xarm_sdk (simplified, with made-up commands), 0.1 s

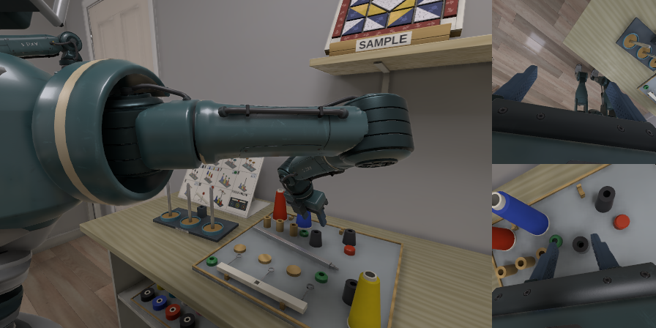R 475 -497 895, 46 -33 -82, -60 -80 -2, 52. L 494 308 1231, 0 0 -100, 0 -100 0, 110. Base. Camera -224 -430 1217, 96 20 -22, 20 -98 -1
right.set_servo_cartesian([475.0, -496.8, 895.5, -178.8, -34.6, -37.3])
right.set_gripper_position(405)
left.set_servo_cartesian([494.1, 307.7, 1231.0, 180.0, 0.0, 0.1])
left.set_gripper_position(850)
base.move(0.0, 0.0, 0.0)

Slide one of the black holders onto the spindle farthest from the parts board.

right.set_servo_cartesian([477.1, -507.2, 894.5, -178.9, -34.5, -37.3])
left.set_servo_cartesian([494.1, 307.8, 1230.9, 180.0, 0.0, 0.1])
